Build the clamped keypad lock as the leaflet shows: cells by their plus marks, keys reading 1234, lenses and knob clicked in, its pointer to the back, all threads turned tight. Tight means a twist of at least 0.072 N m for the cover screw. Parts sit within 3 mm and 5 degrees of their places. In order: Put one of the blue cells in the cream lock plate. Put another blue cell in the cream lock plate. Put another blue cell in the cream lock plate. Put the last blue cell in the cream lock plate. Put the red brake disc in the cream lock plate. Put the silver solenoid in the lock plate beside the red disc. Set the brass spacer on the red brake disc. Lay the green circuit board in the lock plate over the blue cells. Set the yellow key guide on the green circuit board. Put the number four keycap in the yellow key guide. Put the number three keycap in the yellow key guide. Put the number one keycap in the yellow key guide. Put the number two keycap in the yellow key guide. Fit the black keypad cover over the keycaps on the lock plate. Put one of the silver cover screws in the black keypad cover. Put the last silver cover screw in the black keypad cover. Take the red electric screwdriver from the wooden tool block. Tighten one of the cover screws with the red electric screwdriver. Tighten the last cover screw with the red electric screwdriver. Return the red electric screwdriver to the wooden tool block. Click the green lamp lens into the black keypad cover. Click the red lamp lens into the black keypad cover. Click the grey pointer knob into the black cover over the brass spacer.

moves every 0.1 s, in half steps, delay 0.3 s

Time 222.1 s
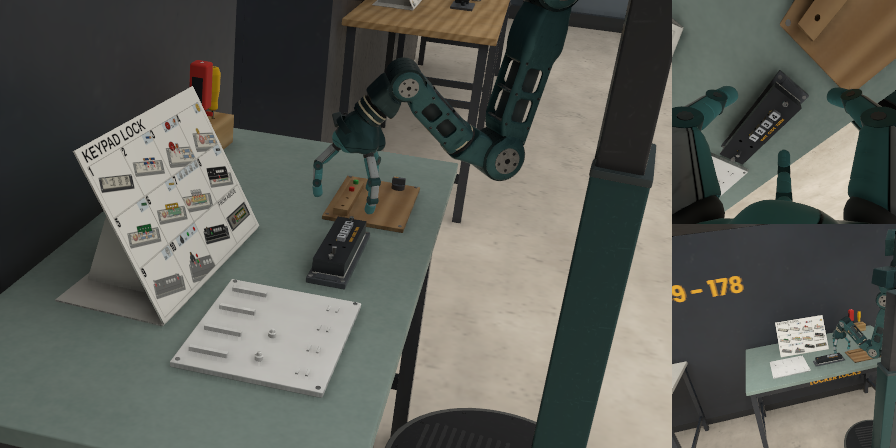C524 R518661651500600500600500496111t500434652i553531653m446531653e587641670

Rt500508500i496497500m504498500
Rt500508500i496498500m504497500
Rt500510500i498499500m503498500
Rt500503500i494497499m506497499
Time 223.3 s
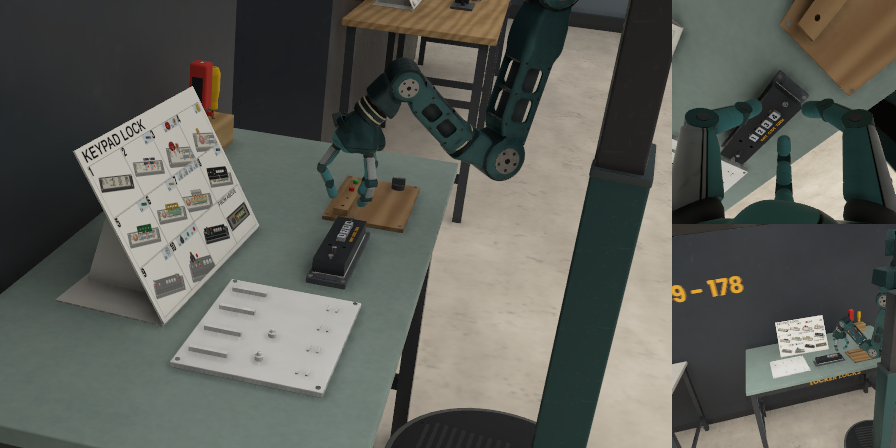C524 R518661651500600500600500496053t500462651i528516651m471517651e587641670

B504500503
B517500510
R497500500 B533501520
B546501529
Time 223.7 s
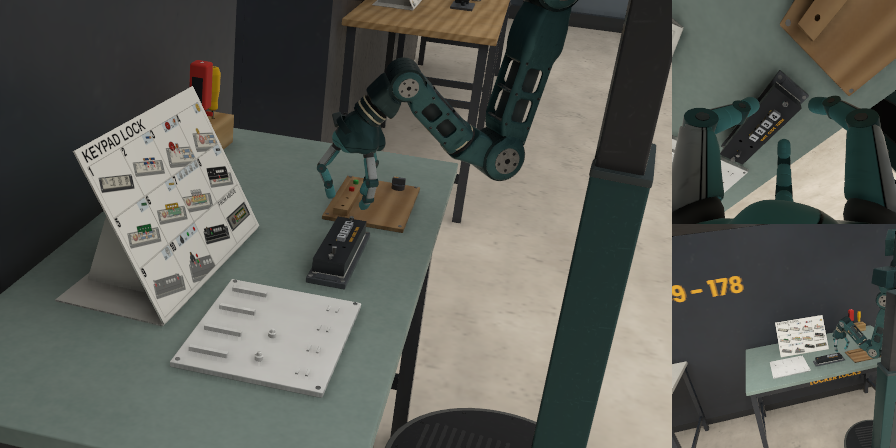C524 R518661651500600500600500496067t500458652i536521653m464521653e587641670

B550501531
B547501529
B535501523
B519500512
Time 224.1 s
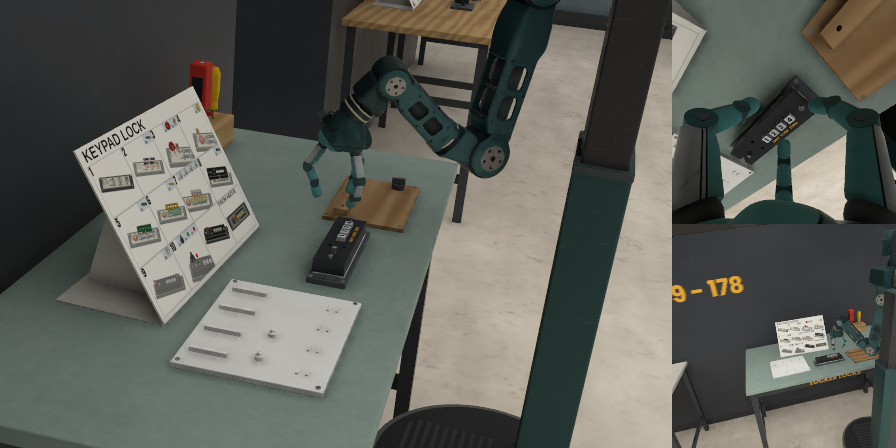C524 R509661650499600500600501501067t500458652i536521653m464521653e576641672

R511494497501500501500
hold
hold
R499502501
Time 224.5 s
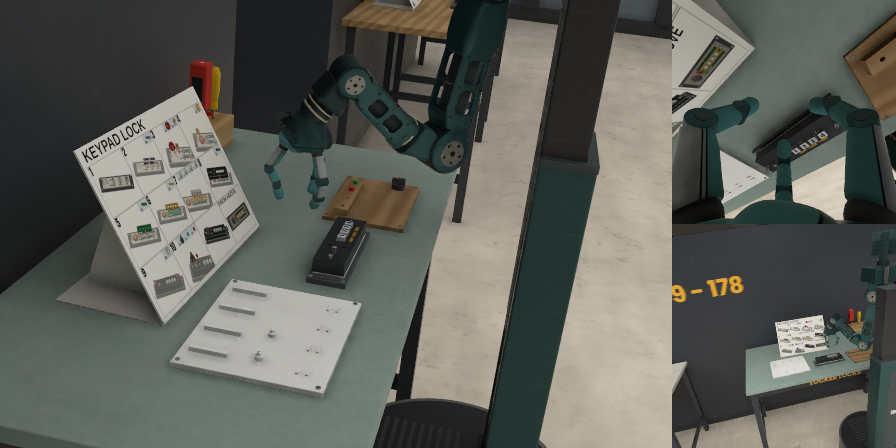C524 R493662647500600500600500507067t500458652i536521653m464521653e561641673

hold
hold
hold
hold
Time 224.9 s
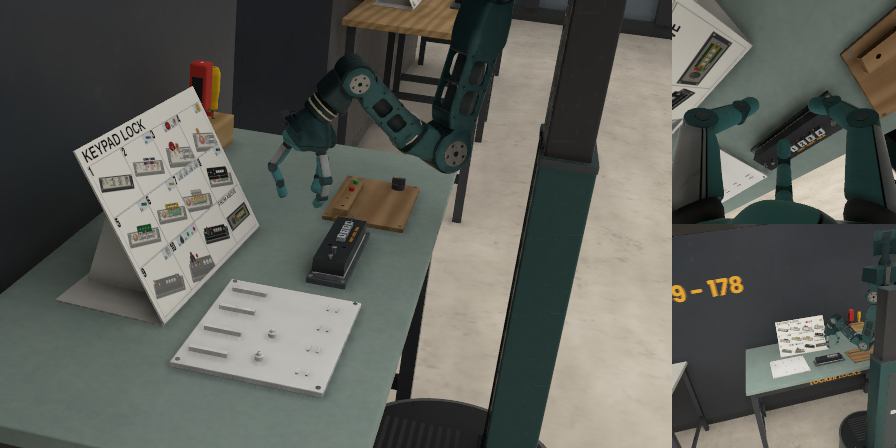C524 R495661647500600500600500507067t500458652i536521653m464521653e561641673

hold
hold
R494498506500502500500
R490492516500506500500
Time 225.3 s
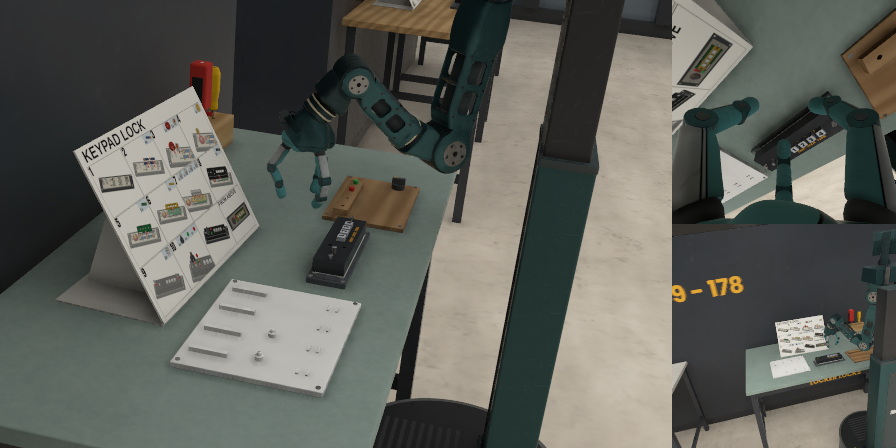C524 R495661647500600500600500507067t500458652i536521653m464521653e561641673

R477480539500516500500
R462470563500524500500
R450462582500530500500
R443456592500534500500
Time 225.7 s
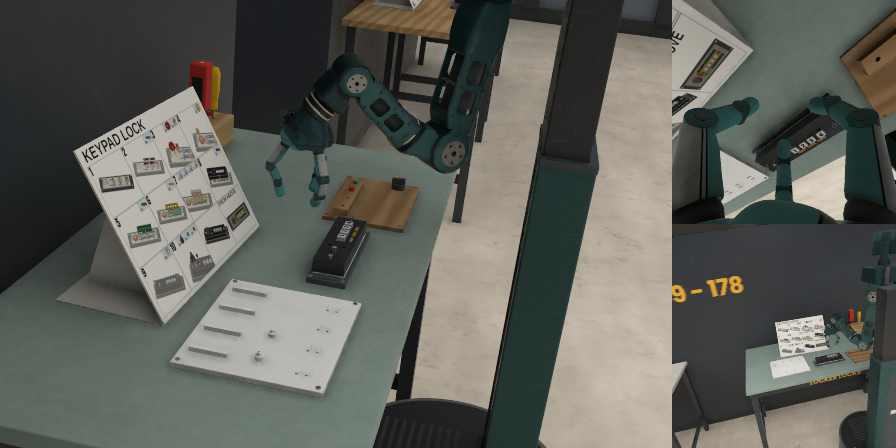C524 R494660649500600500600500505067t500458652i536521653m464521653e560641673

R440452598500534500500
R440452600501532499500
R441454599503530500500
R440454598503528500500
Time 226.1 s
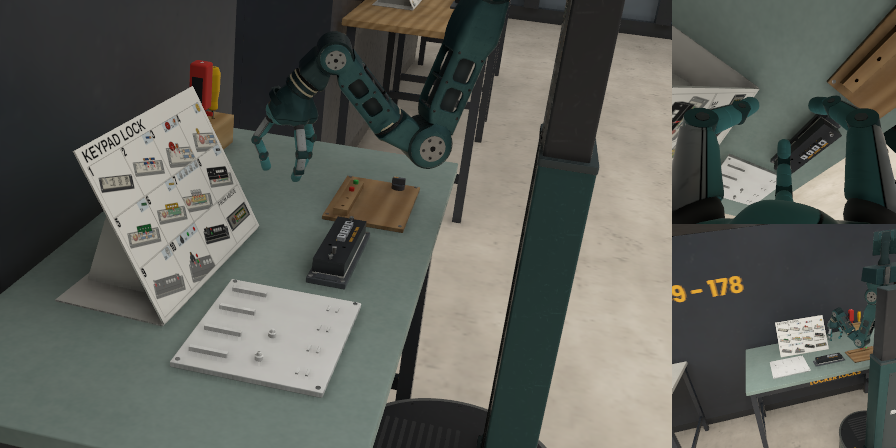C524 R484653665500600499599500484067t500458652i536521653m464521653e550639674

R440452598501526501500
R440452598501526501500
R441452599501524501500
R440452598501522501500
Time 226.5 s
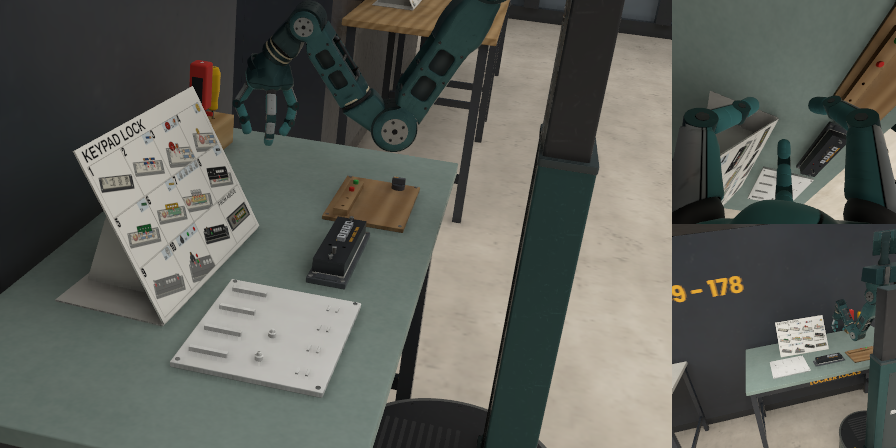C524 R471643686500600500593500463067t500458652i536521653m464521653e533633679

R440452598501520501500
R440454598501518501500
R440452598501516501500
R440452598501516501500
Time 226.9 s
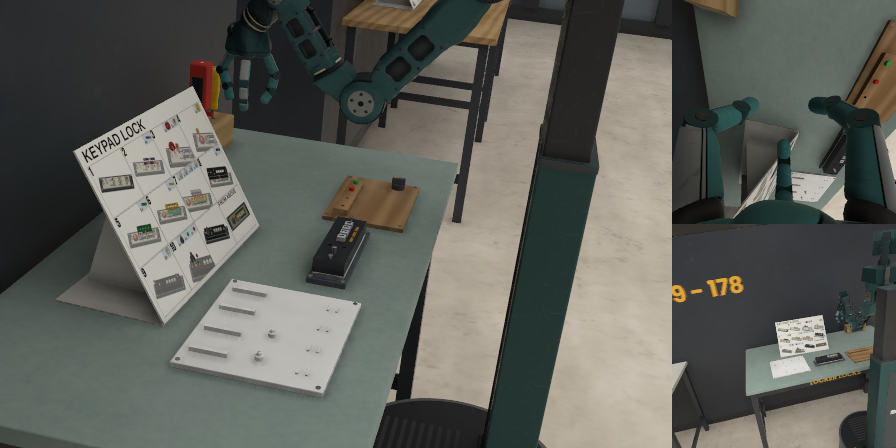C524 R459633706500600499585500447067t500458652i536521653m464521653e519622689

R440452598501516501500
R441454596501514501500
R444464590501512501500
R450480582501510501500
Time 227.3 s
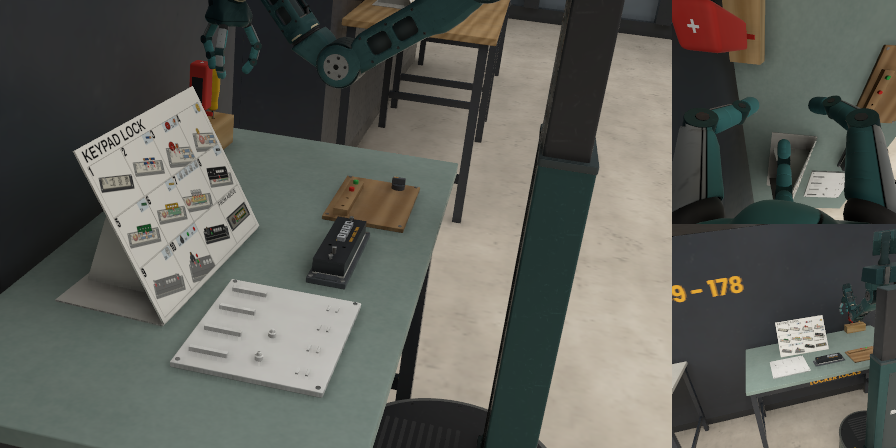C524 R446623727500600500577499437067t500458652i536521653m464521653e507608701

R462512560501506501500
R475540537503504503500
R488546513
R496534502
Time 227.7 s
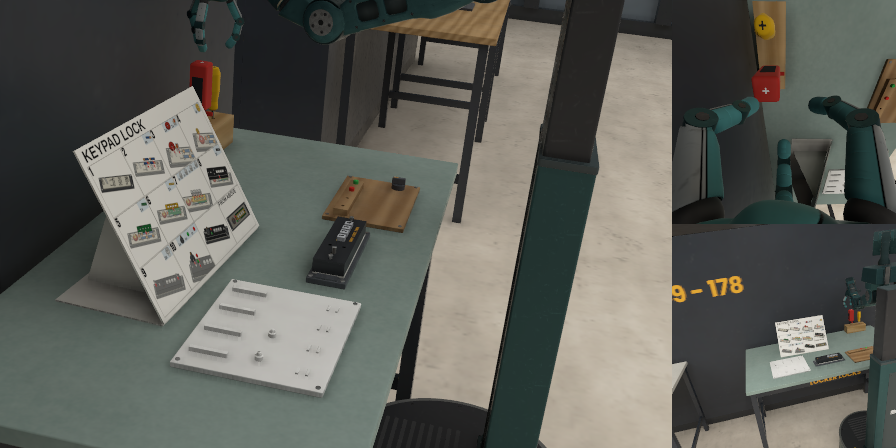C524 R434615747501600499571499430067t500458652i536521653m464521653e500589711

R499518499
R499506499
hold
hold
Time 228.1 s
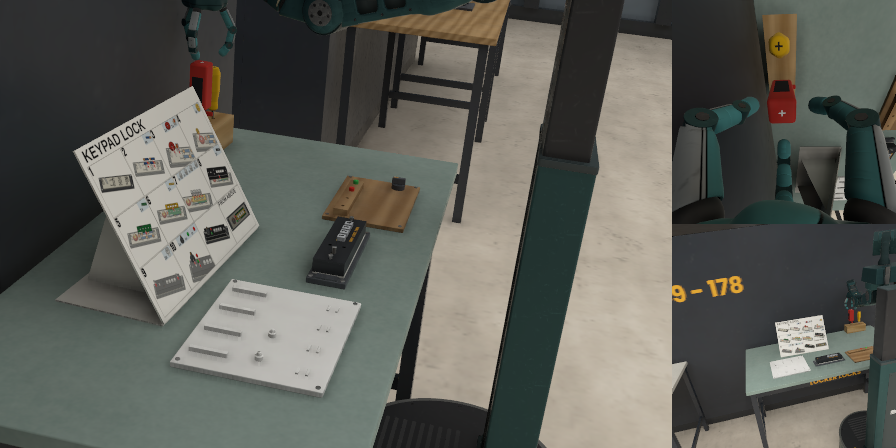C524 R431623752500600500570500428067t500458652i536521653m464521653e500587713

hold
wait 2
R500508500
R500518500
R500536500
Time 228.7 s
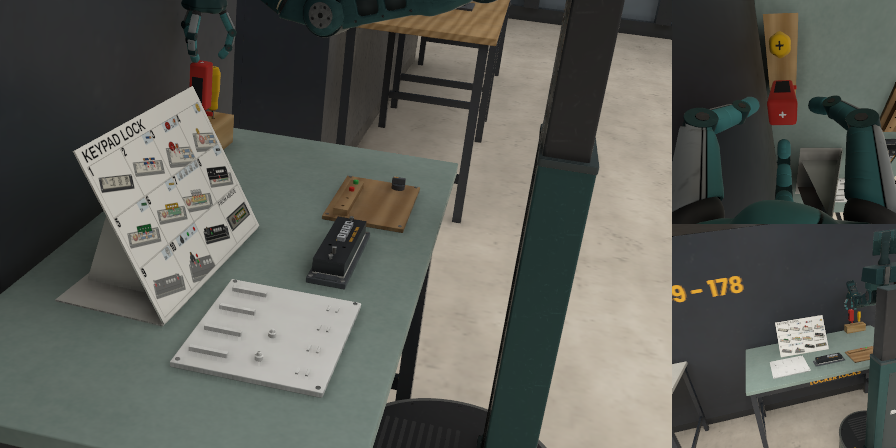C524 R431623752500600501570500429067t500458652i536521653m464521653e500588713

R499550499499498501500
R499560499
R497562500
R497564500500498500500
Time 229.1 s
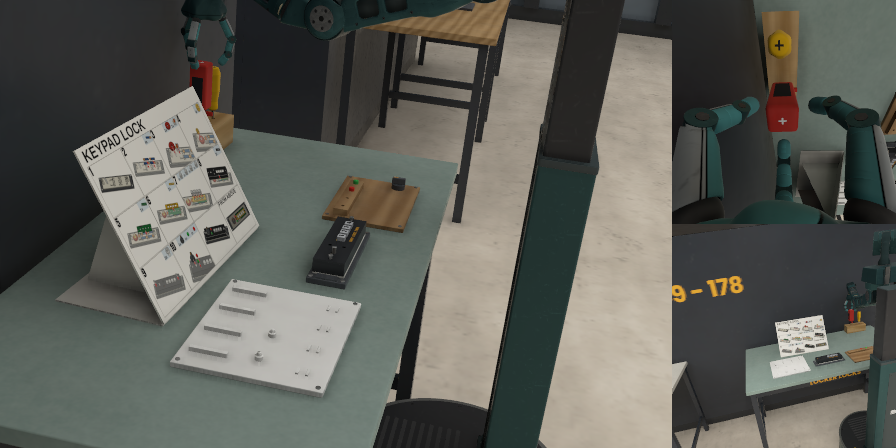C524 R431629752500600500570500429067t500458652i536521653m464521653e500589712

R497562500
R499554499501498501500
R500544500
R500526500
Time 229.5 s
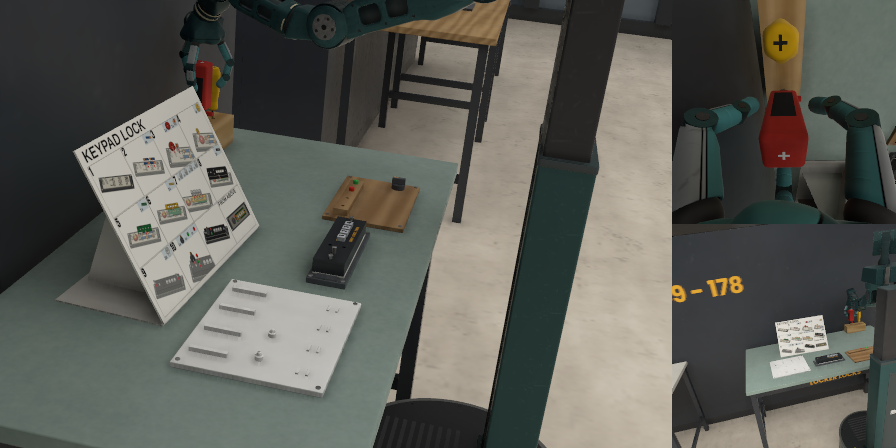C524 R430642751500600500571500430067t500458652i536521653m464521653e502593712

R499508501
hold
R500500500
Rt500503500i497498500m503498500
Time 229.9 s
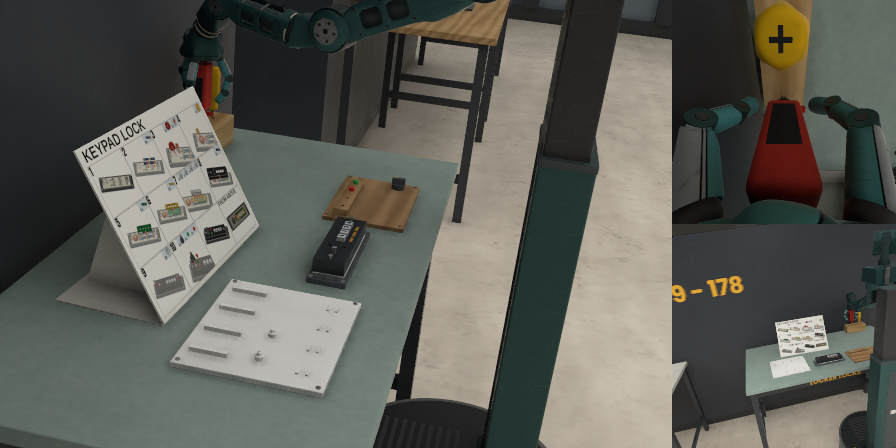C524 R430650752499600500572501430067t500458652i536521653m464521653e503595711

Rt500508500i492496500m508496500
Rt500512500i489494500m511494500
Rt500512500i489494500m511494500
Rt500504499i494497498m506496498
Rt500514494i481489491m518490491
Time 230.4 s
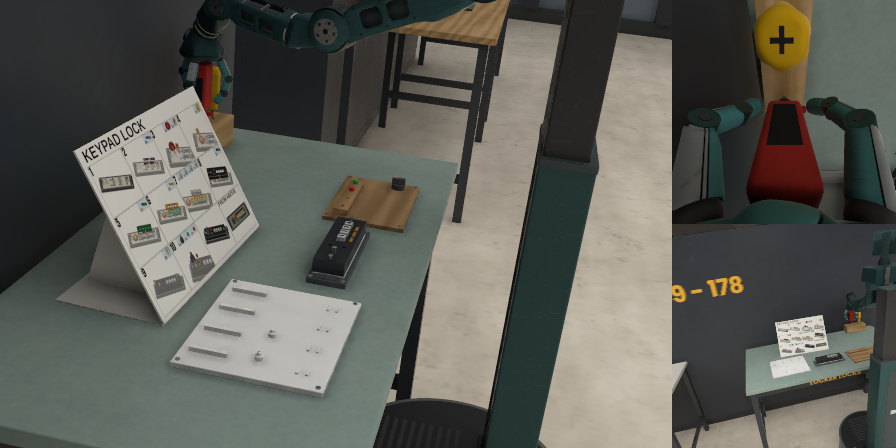C524 R430650752499600500572501430057t500463653i532518653m468519653e503595711

Rt500526487i467481479m531482480
Rt500534482i460477471m537479473
Rt500532483i461477472m535480475
Rm534480476
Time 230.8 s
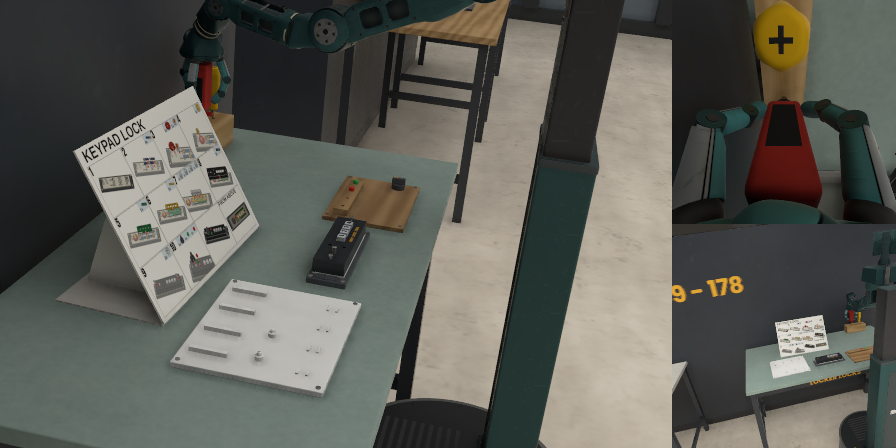C524 R430650752499600500572501430043t500469652i527515652m476514651e503596711

hold
Rm534480477
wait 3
R501494499
hold
hold
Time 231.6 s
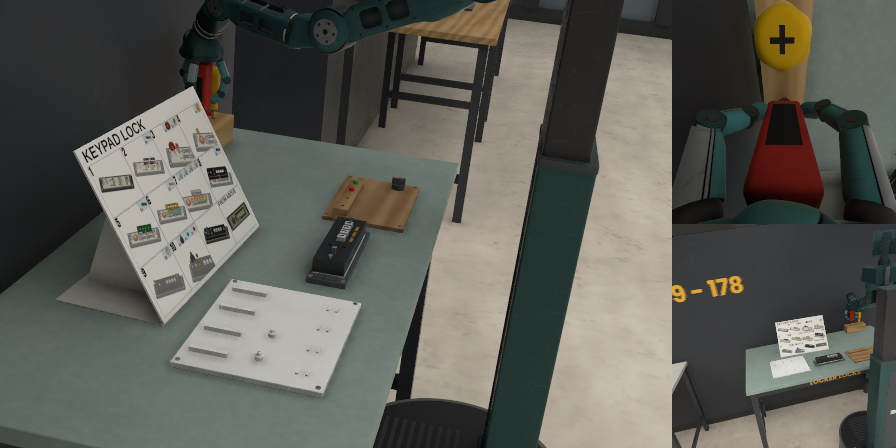C524 R430650752499600500572501430041t500470651i526515651m477513650e503596711

R500496500i462476472
Ri462476472
Ri462476472
R501494499i462476472
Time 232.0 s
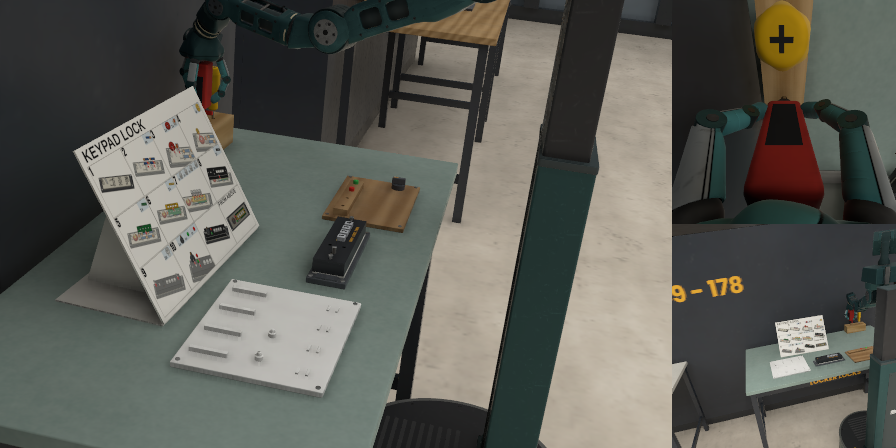C524 R430650752499600500572501430041t500470651i526515651m477513650e503596711

R501486499i462476472
R501472499i462476472
R500456500i462476472
R500446500i462476472
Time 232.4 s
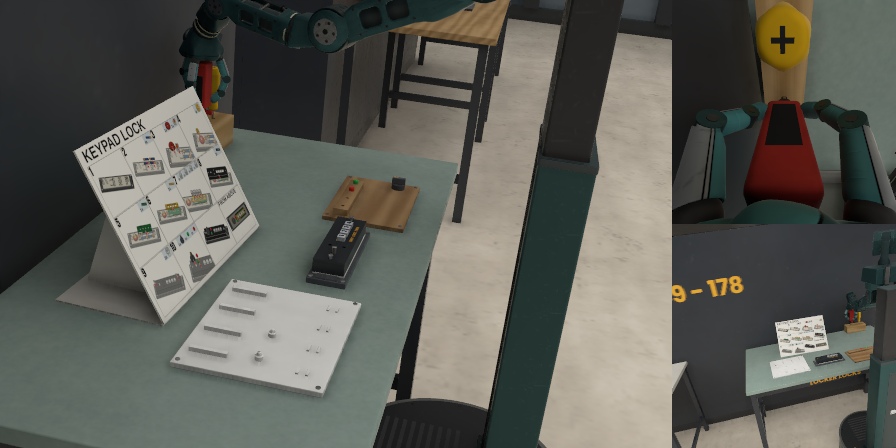C524 R430649752499600500572501430041t500470651i526515651m477513650e503596711

R501440501i462476472
R501442499i462475472m533481478
R500442497i462475472
R498446484500498500500i462475472
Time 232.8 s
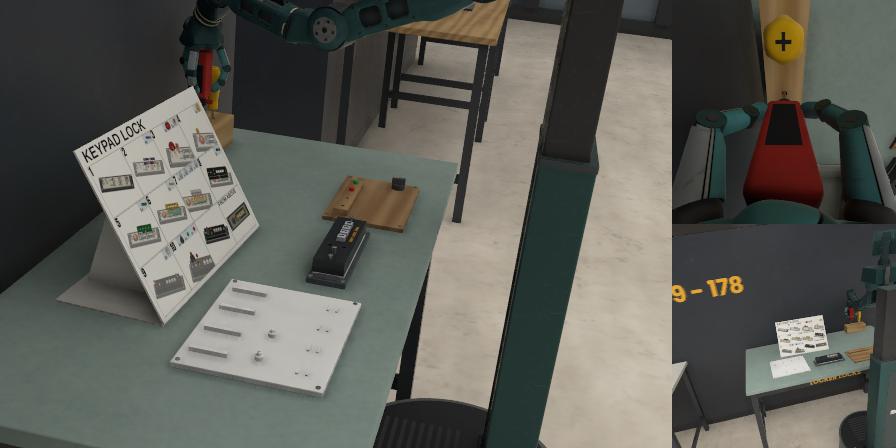C524 R430642752499600500572501430041t500470651i526515651m477513650e502594711

R496448463500496500500i462475472
R491452434499492499500i462475472
R487452407499488499500i462475472
R483452390500486500500i462475472
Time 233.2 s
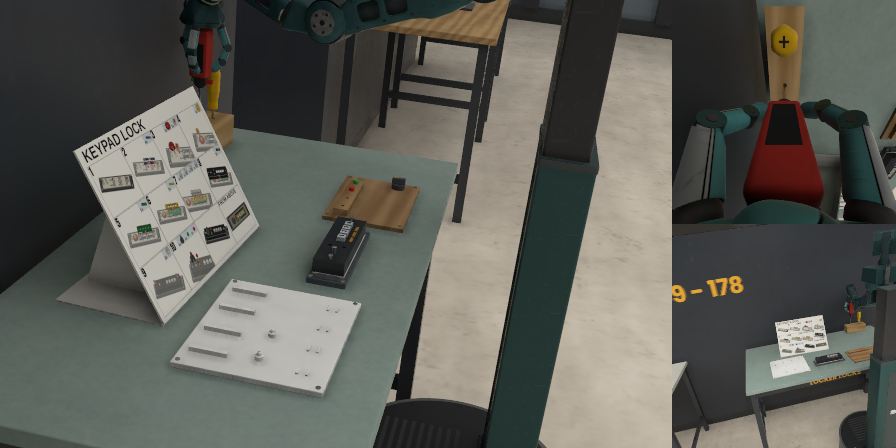C524 R430630751499600501572501430041t500470651i526515651m477513650e501591712

R485454383500486500500i463475472
R485454383499484499500i463475472
R485452383499484499500i463475472
R483452384499484499500i463474472
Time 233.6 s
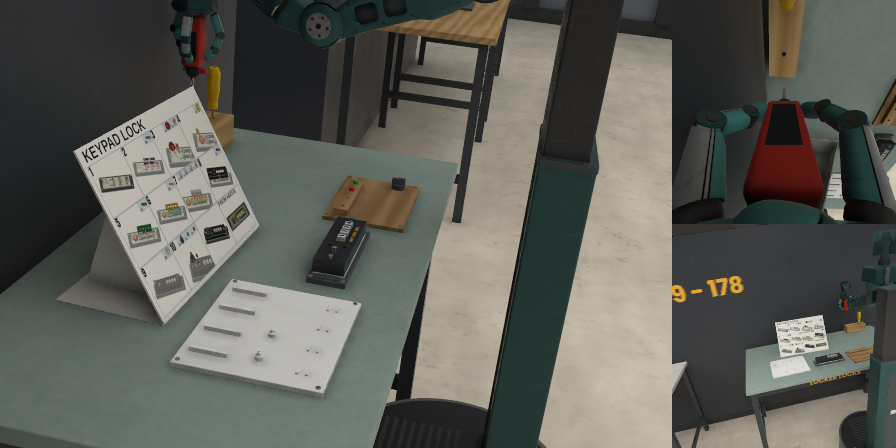C524 R427620733499600500577501436041t500470651i526515651m477513650e498592703

R483452384499484499500t500532483i463474472
R485454391499486499500i463474472m533481479
R486458401500488500500i463474472
R490468424500490500500i463474472
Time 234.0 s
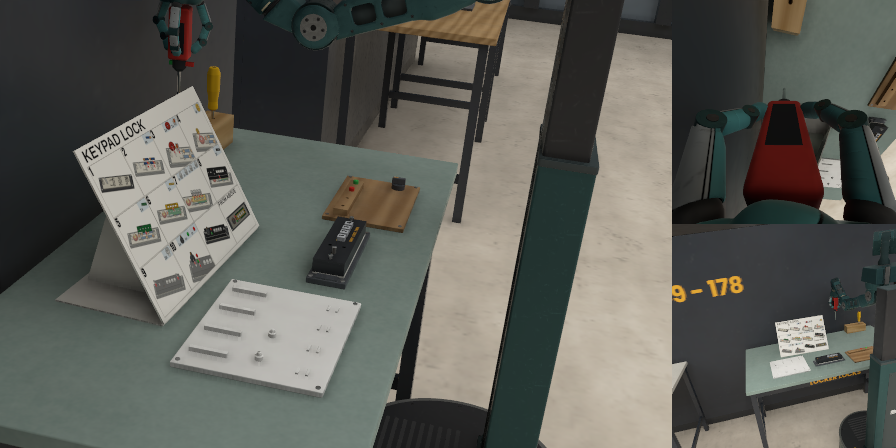C524 R424611708499600500584500446041t500470651i526515651m477513650e494589691

R495480456i463474472
R498488482i463474472
R501496496500498500500i463474472
Ri463474472
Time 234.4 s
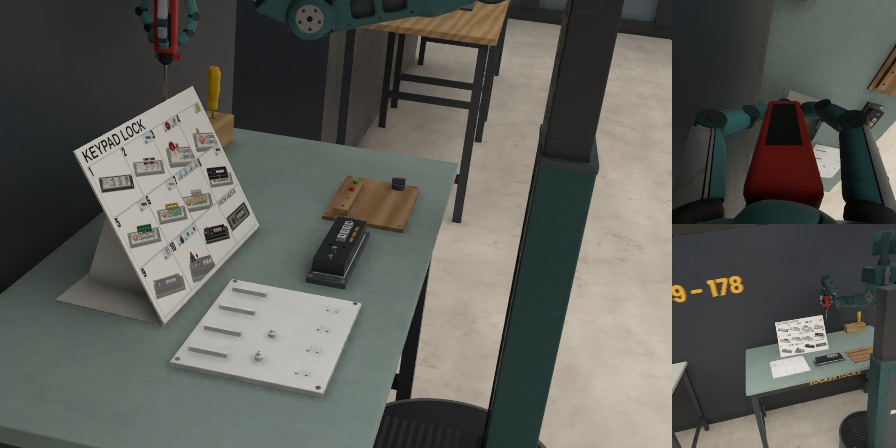C524 R421603687500600500589500454041t500470651i526515651m477513650e491583679

Ri463474471
R500496500i463474471m532481479
Ri463474471
Ri463474471
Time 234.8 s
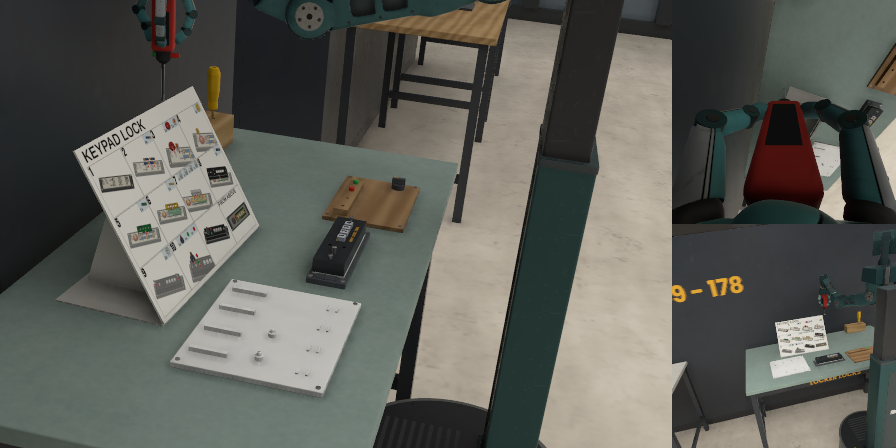C524 R420602685500600500589500455041t500470651i526515651m477513650e490582678

R501498501t500532482i463474471
Ri463474471m532481480
R501500501i463473471
R501500501i463473471
Ri462473471
